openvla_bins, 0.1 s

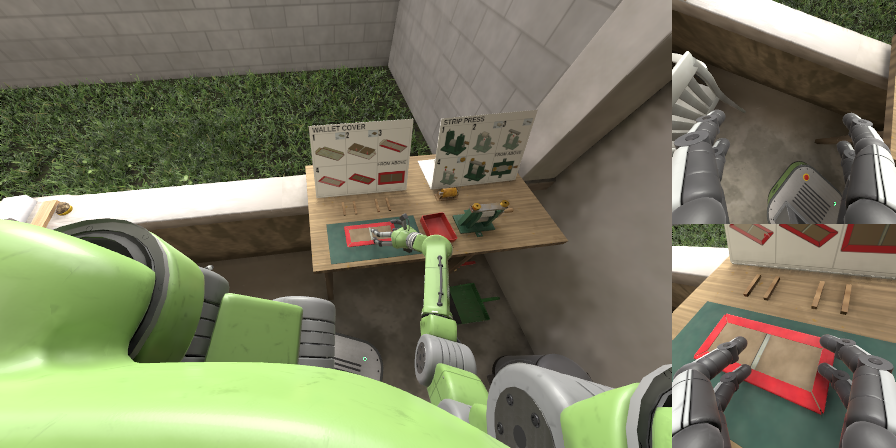R 193 26 888, -43 -19 88, 87 -35 35, 81, tips 18 -49 147, 18 48 147, -18 49 146, -18 -48 147. L -411 172 611, -20 -6 98, 89 -42 16, 126, tips 18 74 147, 18 -74 147, -18 -74 147, -18 74 147. Base. Camera 810, 0 -52 -85

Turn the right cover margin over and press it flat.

128 129 129 128 128 128 164 128 128 128 128 128 128 128 128 128 128 128 128 128 128 128 128 128 128 255 128 128 128 128 128 128 128 128 128 128 128 128 128 128 128
